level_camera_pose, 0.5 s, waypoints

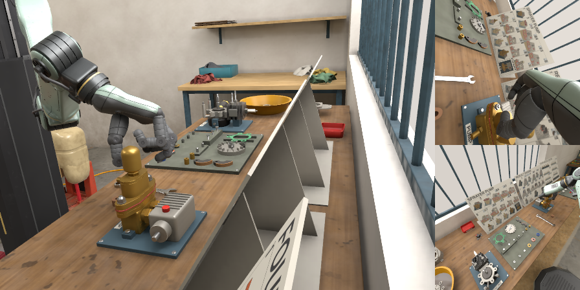R -153 248 635, 14 93 -35, 94 -2 33, 20, tips 22 28 129, 23 81 131, 8 53 90, -13 48 80. Base. Camera 363, -2 32 95, 100 7 0
R462562409514593465594498533020t500500500i500500500m500500500r500500500 B500500500

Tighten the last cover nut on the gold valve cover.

R462566409515594469593497537011t500506499i501491498m500500496r500500497
